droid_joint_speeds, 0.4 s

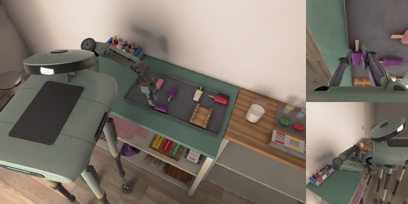R joints -24 109 72 134 -113 -77 -11, 429 -291 72, -5 -22 -97, 98 -20 -1, 28. Torso joints 617. Base. Camera -385 -463 1124, 60 12 -79, 22 -98 2

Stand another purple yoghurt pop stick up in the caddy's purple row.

[0.01, -0.05, 0.12, 0.05, 0.12, 0.06, -0.03, 0.85, 0.000, 0.000, 0.000, 0.000]
